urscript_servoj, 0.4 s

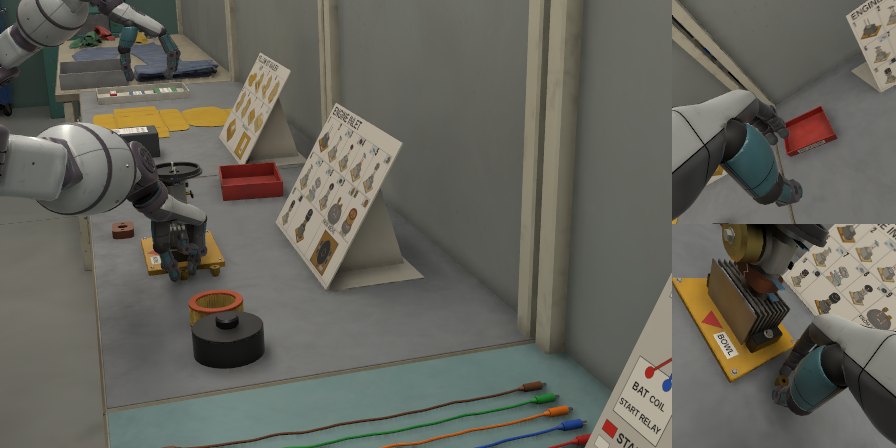R joints 129 73 -118 134 -129 45 -132, 576 -227 23, 0 1 -100, 88 48 0, 6, tips 23 40 153, 24 78 155, 9 55 79. L joints 93 74 -33 127 74 -94 44, 607 360 314, 0 0 -100, -100 0 0, 70, tips 21 -13 153, 34 -103 155, 9 -103 154. Torso joints 381. Base. Camera 382 -1827 628, 28 91 -31, 95 -31 -3
servoj([2.2600, 1.2711, -2.0511, 2.3337, -2.2597, 0.7913, -2.3013]) # right
rq_move(242) # right
set_thumb([0.023, 0.040, 0.153]) # right
set_index([0.024, 0.078, 0.155]) # right
set_middle([0.009, 0.055, 0.079]) # right
servoj([1.6259, 1.2834, -0.5688, 2.2164, 1.2934, -1.6393, 0.7747]) # left
rq_move(105) # left
set_thumb([0.021, -0.013, 0.153]) # left
set_index([0.034, -0.103, 0.155]) # left
set_middle([0.009, -0.103, 0.154]) # left
set_torso([0.381])
set_base([0.000, 0.000, 0.0000])

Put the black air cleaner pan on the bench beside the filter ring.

rq_move(224) # right
set_thumb([0.022, 0.033, 0.153]) # right
set_index([0.023, 0.083, 0.155]) # right
set_middle([0.009, 0.054, 0.088]) # right
rq_move(104) # left
set_thumb([0.022, -0.012, 0.153]) # left
set_base([0.000, 0.000, -0.0001])
